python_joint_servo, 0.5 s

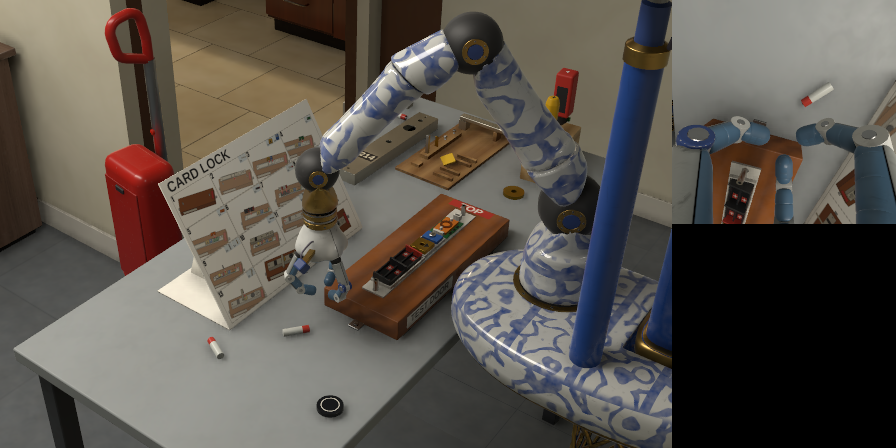R joints -25 28 13 111 -5 44 55, 396 252 91, -6 1 -100, 97 -24 -6, 29, tips 0 -24 132, 19 11 132, -19 11 132. Torso joints 579. Base. Camera -417 1313 1151, 49 -66 -56, -80 -60 0
arm.servo_j([-0.430, 0.495, 0.230, 1.933, -0.094, 0.771, 0.952])
arm.gripper.move(0.029)
arm.move_thumb(0.000, -0.024, 0.132)
arm.move_index(0.019, 0.011, 0.132)
arm.move_middle(-0.019, 0.011, 0.132)
torso.move(0.579)
base.move(0.000, 0.000, 0.000)

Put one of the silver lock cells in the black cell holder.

arm.servo_j([-0.462, 0.691, 0.349, 1.603, -0.279, 0.923, 0.479])
arm.gripper.move(0.028)
arm.move_thumb(0.000, -0.022, 0.133)
arm.move_index(0.019, 0.011, 0.133)
arm.move_middle(-0.019, 0.012, 0.133)
